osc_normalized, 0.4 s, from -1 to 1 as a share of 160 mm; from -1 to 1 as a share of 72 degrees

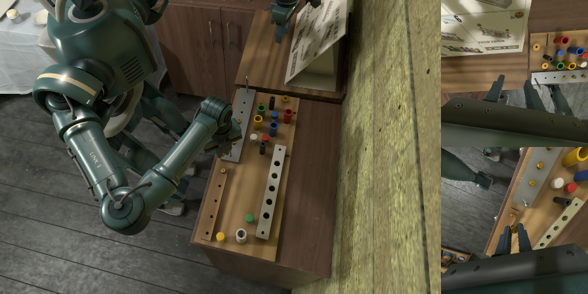R 398 -165 146, 0 0 -100, 80 60 0, 14. L 505 267 232, 0 -1 -100, -29 -96 1, 42. Base. Camera 543 -555 917, -18 46 -87, 97 24 -7

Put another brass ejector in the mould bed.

[0.021, 0.580, 0.029, 0.000, 0.000, 0.000, 0.99, 0.000, 0.000, 0.000, 0.000, 0.000, 0.000, 0.24, 0.000, 0.000, 0.000]
